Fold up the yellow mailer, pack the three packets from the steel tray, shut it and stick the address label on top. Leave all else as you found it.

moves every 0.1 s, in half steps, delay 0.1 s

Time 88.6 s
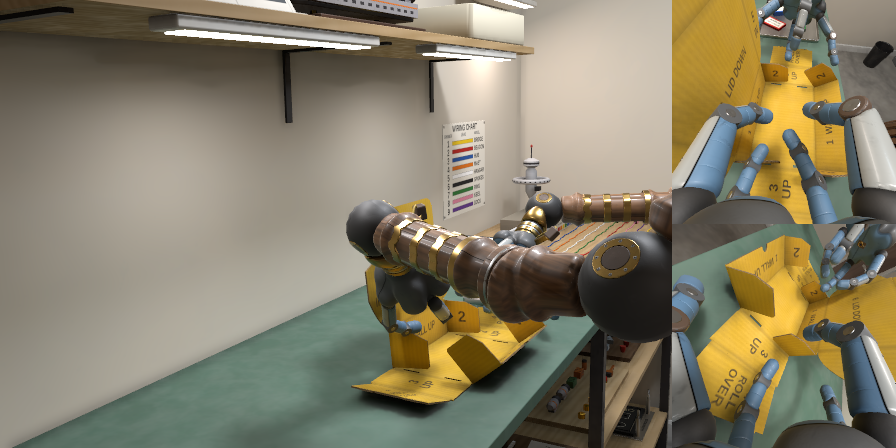C509 R574599605443552436420483558196t500366664i550500679m500605679r475500679e713550616 L541588554541562566580440507079t500549679i535500679m500451679r490500679e573545422

Rt500494497m500505499
R494508485501500502500t500494497m500505499
R479522463502500506500t500494496m500505499
R472528449503500507500t500492494e479518478
R473522451502500506500t500493494e480514482
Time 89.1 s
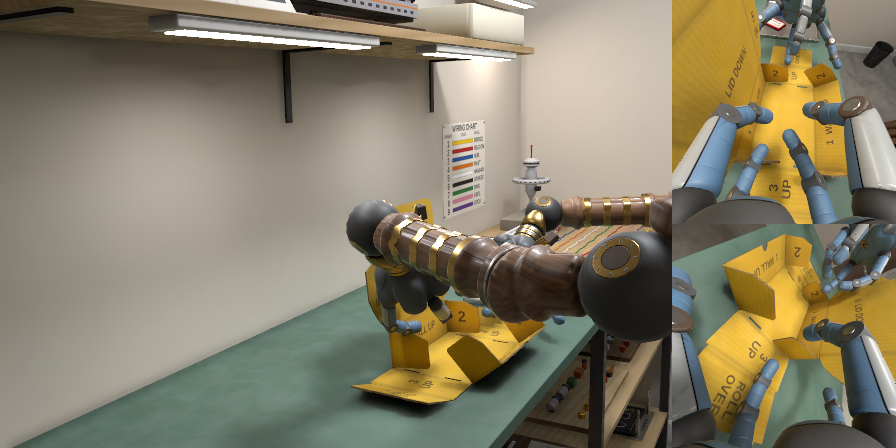C509 R572601601442551436420481557196t500357659i550500679m500613677r475500679e712552613 L541588554541563566580440507079t500549679i535500679m500451679r490500679e573545422

R479514461t500497497e484510487
R486506469501500502500e486506490
R490504480e490504495
R496506491e490502497
R501506497t500499499
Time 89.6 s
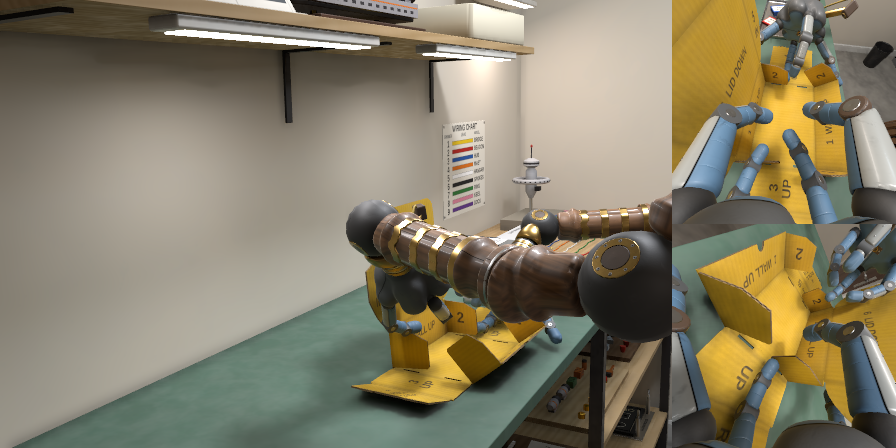C509 R567605591441550437421478557196t500351654i550500679m500614677r477501678e709555610 L541588554541562566580440507079t500549679i535500679m499451679r490500679e573546422

Rr496498501
Rr492497502
Rr490496503
Rr488496504
Rt500517514r487495505
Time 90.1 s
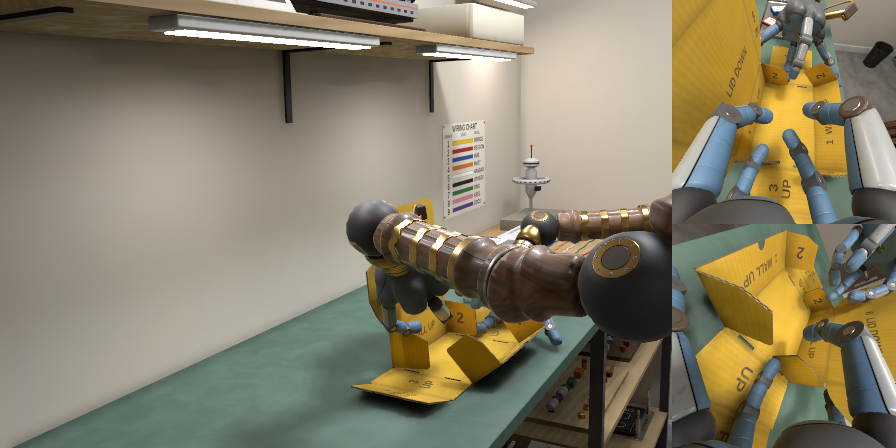C509 R567605591441550437421477557196t500350654i550500679m500614677r478500677e709555610 L541588554541562566580440507079t500549679i535500679m499451679r490500679e573545422

Rt500518515
Rt500518514r487495505
Rt500516510
hold
Rt500508504
